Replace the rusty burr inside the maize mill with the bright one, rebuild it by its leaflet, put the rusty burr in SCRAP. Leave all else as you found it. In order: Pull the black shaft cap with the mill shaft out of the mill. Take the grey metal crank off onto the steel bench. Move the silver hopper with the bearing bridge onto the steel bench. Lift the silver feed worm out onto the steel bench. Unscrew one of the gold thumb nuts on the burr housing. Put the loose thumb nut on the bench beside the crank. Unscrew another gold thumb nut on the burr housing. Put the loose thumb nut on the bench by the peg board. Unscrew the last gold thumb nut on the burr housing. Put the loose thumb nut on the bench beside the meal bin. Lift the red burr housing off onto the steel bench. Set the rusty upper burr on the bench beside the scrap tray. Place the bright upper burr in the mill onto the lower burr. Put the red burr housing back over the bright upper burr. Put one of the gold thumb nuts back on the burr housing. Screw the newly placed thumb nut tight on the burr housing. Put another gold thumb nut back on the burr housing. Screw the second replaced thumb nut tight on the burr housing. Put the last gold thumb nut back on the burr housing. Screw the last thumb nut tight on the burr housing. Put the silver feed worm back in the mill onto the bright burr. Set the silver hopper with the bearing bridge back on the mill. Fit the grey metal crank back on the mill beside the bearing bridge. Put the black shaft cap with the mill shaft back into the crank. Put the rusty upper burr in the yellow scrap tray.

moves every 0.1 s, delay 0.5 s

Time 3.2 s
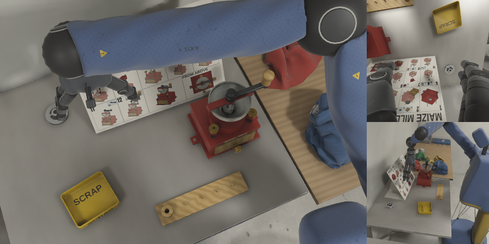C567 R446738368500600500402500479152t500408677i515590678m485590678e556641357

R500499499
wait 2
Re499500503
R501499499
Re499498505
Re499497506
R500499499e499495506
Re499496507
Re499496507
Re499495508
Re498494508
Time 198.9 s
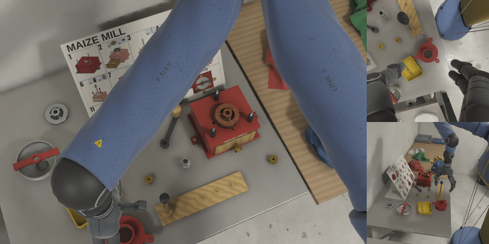C567 R459747298501600500500500400108t500434677i515565678m485565678e526622372

Rt500499500i500501500m500501500
Rt500492502i500508501m500508501
Rt500483502i500516501m500516501
Rt500479501i500518501m500516501
Rt500482498i500518499m500518499
Rt500489498
hold
Rt500499500
hold
R500498499t500509500i500491500m500491500
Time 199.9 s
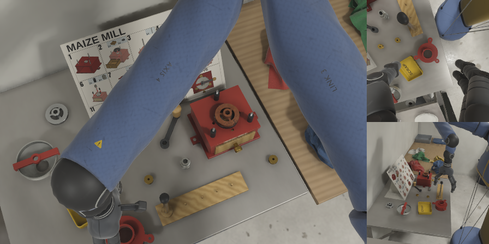C567 R460747298501600500500500400138t500418679i515579679m485579679e526622372

R501494500t500512500i500488500m500488500
R502491501i500489500m500489500
R503491502t500509499i500489499m500490499
R505493505500501500500t500507500i500489500m500489500
R508496509t500507500i500489500m500489500
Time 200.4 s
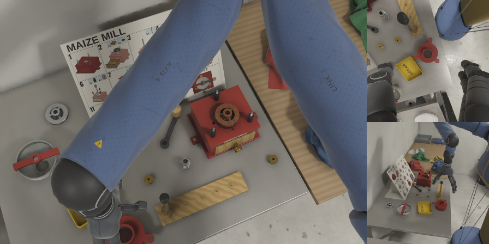C567 R460747298501600500500500400152t500408677i515590678m485590678e526622372

R512498513499501500500t500506500i500488500m500488500
R514499515t500507500i500488500m500488500
R516499518t500507500i500488500m500489500
R517499519500501500500t500508500i500488500m500488500e529500511
R518499520t500508500i500488500m500488500e532500512
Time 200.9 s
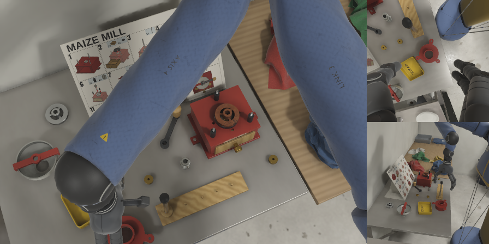C567 R461743300500600500499500400124t500425677i515571678m485571678e529620373

R518499521499501500500t500509499i500488495m500488496e533501511
R519499521t500509500i500488490m500488491
R519499522500501500500t500510499i500487483m500487484
R519499521500501500500t500510500i500489486m500488485
R518499521t500511494i500490491m500490490
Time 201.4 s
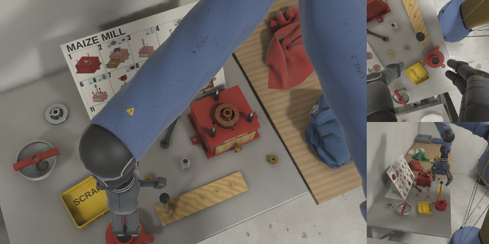C567 R470743310500600499498499400096t500435677i515553678m485554678e542620378

R518499521499501500500t500512489i500491498m500491497
R518499521t500512485i500495500m500496500e534501505
R519499521500501499500t500513487i500496500m500495500
R519499521500501499500t500510492
R519500521500502500500t500508497
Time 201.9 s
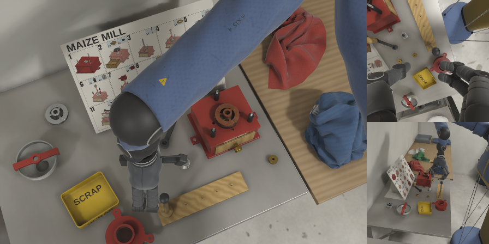C567 R480743322499600497496497400062t500449676i515533661m485534662e559621383

R519500522t500505499m500499500
R519501521499501500500t500495503i500498499m500498499
R518502521t500502500i500499500m500500499
R518503521500501500500m500501500e530504500
R518503521500501500500m500501500e529503499
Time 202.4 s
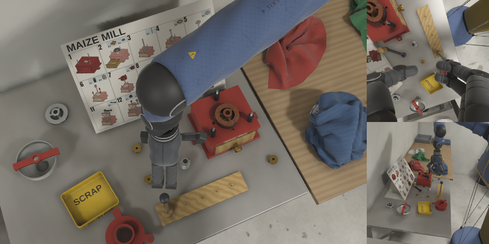C567 R490744333500600496494496400035t500468659i515526660m485526660e576621386

R518504521500501500500
R518505521500501500500
R518505520500501500500
R518506520500501499500
R518506520500501499500
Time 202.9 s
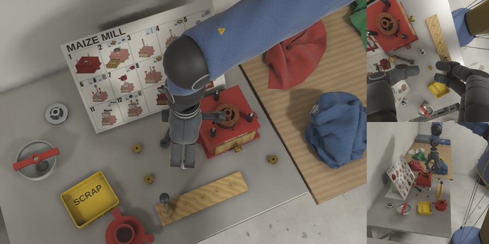C567 R500745345499600494493494400031t500472659i515525660m485525660e593624387

R518506520500501500500e526506497
R518506521500501500500e527506497
R518506521500501500500e523506496
R519507520500501500500
R518507520500501500500
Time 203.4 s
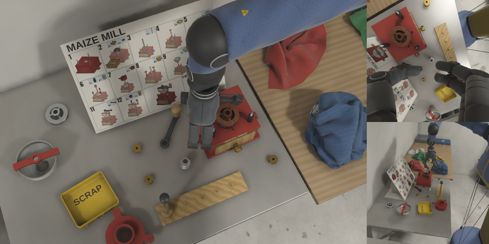C567 R510749357499600493491493401030t500472659i515525660m485526660e608627387

R517506519
R514506516500501500500
R512506513
R510506511500501499500
R507506507
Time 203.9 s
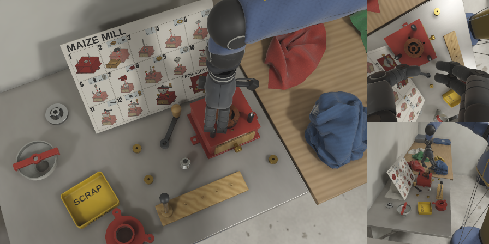C567 R520753368499600492489492401030t500472659i515525660m485526660e620630385

R504507504
R502509502e502505501
R501510500e501505501
R500508499e501505501
Re502503500
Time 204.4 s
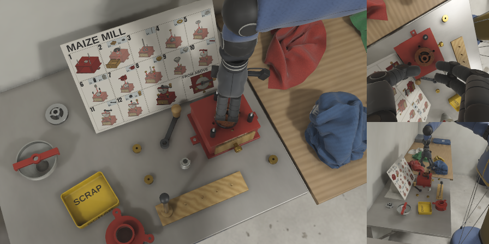C567 R527757377499600491488491401030t500472659i515525660m485526660e628634384

hold
hold
hold
hold
hold
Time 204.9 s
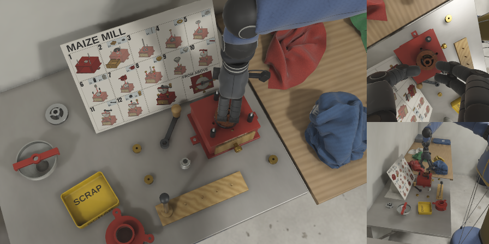C567 R528762378500600491487491401030t500473659i515525660m485526660e628636384

hold
hold
hold
R499498499
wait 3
R500508498500501500500
R501518498500502500500
R501523498
R500521499
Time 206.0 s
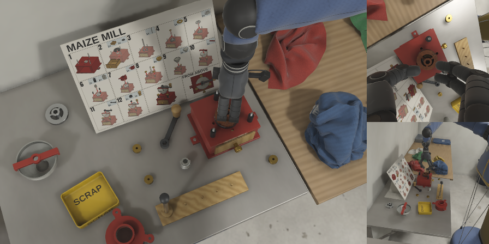C567 R528762378500600491487491401030t500473659i515525660m485526660e628636384

R500520498
R500517498
R500509498
hold
Rt500503500i500496500m500496500
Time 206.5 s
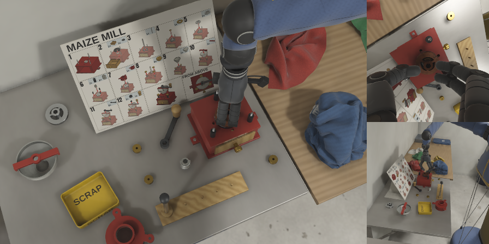C567 R528769378500600491486491401030t500473659i515525660m485526660e627640385

Ri500495500
Rm500496500
Rt500503501i500495500m500496500
Ri500495500m500496500
Rt500503501m500496500
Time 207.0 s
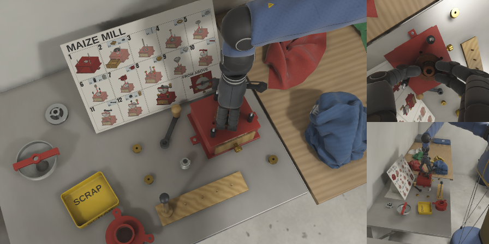C567 R528775378499600491486491401030t500473658i515525660m485526660e626644386

Rt500503500i500501500m500496500
Rt500504500m500496500
Rm500501500
Rt500500499i500497499m500499499
Rt500502499i500494498m500496498
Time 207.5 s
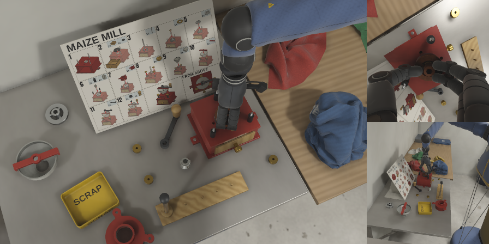C567 R528775378499600491486492401018t500478658i515518660m485519660e626644386

Rt500503498i500492497m500494497
Ri500494498
Rt500505498i500494498m500495498
hold
hold
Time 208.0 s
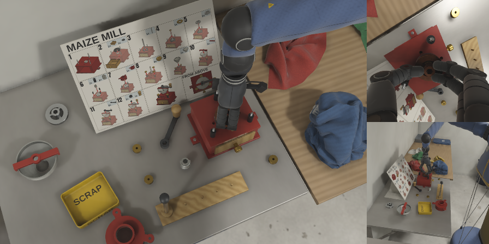C567 R528775378499600491486491401016t500480657i515519660m485519660e626644386

hold
R499489499e503493499
R499478499e506488497
R499471499e508485496
R500470497500500500500e507487496
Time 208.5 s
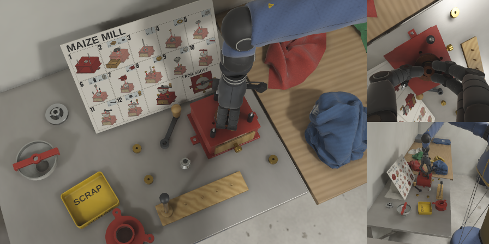C567 R528775378499600491486491401015t500480657i515517660m485517660e626644386

R496469498e503485497
R490472497500501500500
R478478494500504499500
R466484491500508499500
R455493488500511499500
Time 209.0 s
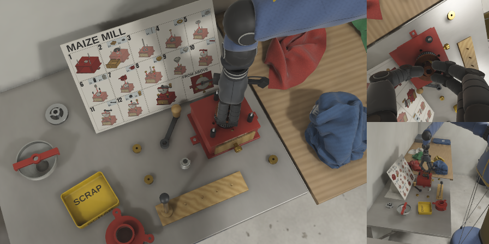C567 R528767378499600492486491401015t500480657i515517660m485517660e628640385

R450498487500512500500e455502510
R447502487500512500500e451502509
R448504487500511500500e450504507
R448508486500511500500e451510506
R449510486500512501500e453513504
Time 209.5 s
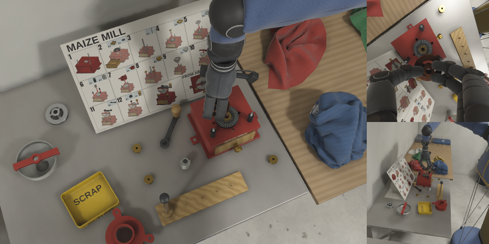C567 R518756375499600492478492403015t500480657i515517660m485517660e621634385

R449513487501512501500e454515503
R450514487501511501500e451516500
R450514487500511501500e454518499
R450514486500511501500e454518497
R450514487500511501500e454517495
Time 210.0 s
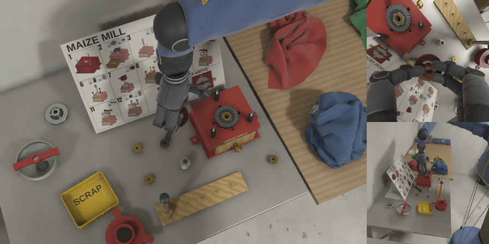C567 R490759369498600492457492410015t500480657i515517660m485517660e594635389

R450515487501511501500
R450515488501511501500
R453517488500511500500
R464522490500509501500
R477527493501505501500t500504499i500494497m500495497e478523494
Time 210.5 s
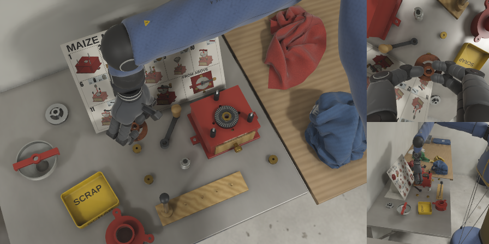C567 R461768362496600492438492422015t500480657i515517660m485517660e563644389

R490532497501502501500
R497535499e492525498
R500534499e495522498
R500530498e496520498
R500521499e499517499
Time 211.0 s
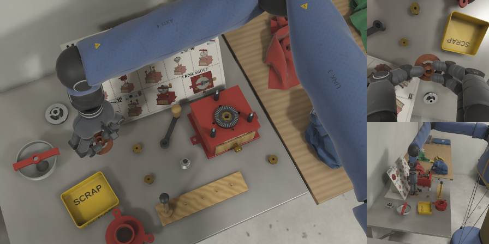C567 R440780357495600493426492433015t500480657i515517660m485517660e542655384

R500511499t500503499i500496498m500496498e499509499
R500503500t500501499i500499499m500499499
Rt500499500i500501500m500501500
R501501498t500498500i500502500m500502500
Rt500496501i500503500m500504500
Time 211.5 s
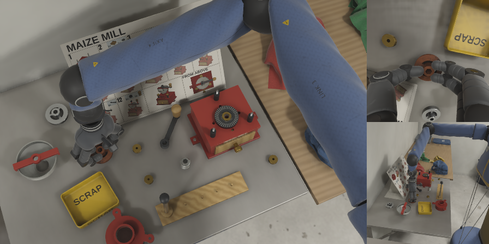C567 R439796357495600493426492434015t500480658i515517660m485517659e539664383

Rt500495500i500504500m500505500
Rt500493501i500507500m500507500
Rt500493501m500505500
Rt500494501
Rt500496502i500501500
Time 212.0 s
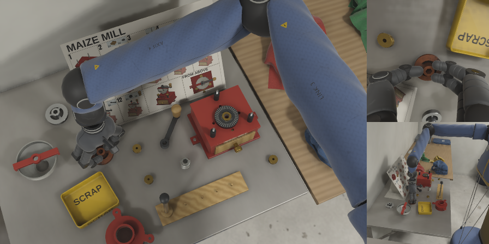C567 R439798357494600494426492434018t500479658i515519660m485519660e539666383

Rt500497502
hold
hold
Rt500499502
hold
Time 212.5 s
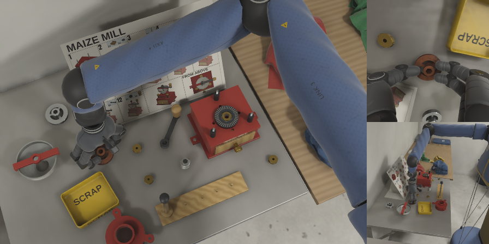C567 R439798357494600494426492434032t500471658i515526660m485526660e539666383

R500498499
R500487499t500499501
R500473499
R499460499t500502499
R499455499t500503499
R496453501500499500500e502470500
R491452506500498499500
R486451511500495499500
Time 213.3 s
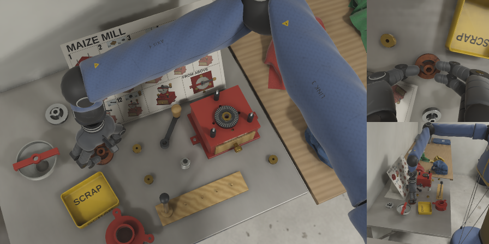C567 R439794357494600494426492434033t500470660i515526660m485526660e539665383

R480450516500493499500
R477457518500493499500
R474464521500493500500e479478489
R470476526500490500500e474484487
R464488530500488500500e464493483
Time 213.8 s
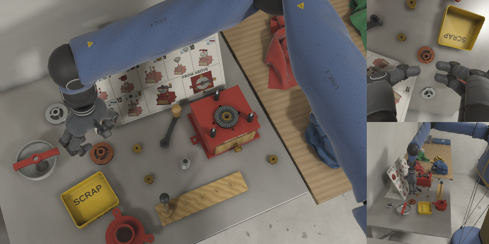C567 R437771359494600494427492432030t500473659i515526660m485526660e541650384

R460499534501487500500e456502479
R459505535501487501500e454507477
R462516532501487501500
R468527527502489501500
R479535517502493501500
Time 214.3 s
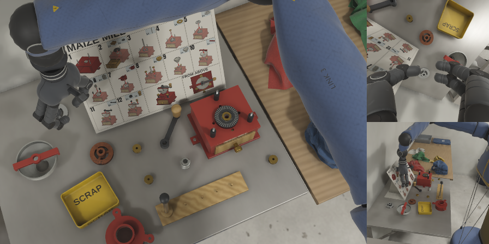C567 R423753371495600492439491422030t500473659i515526660m485526660e533637379

R489539509502497501500
R496540504
R500541500
R501537498
R500529498
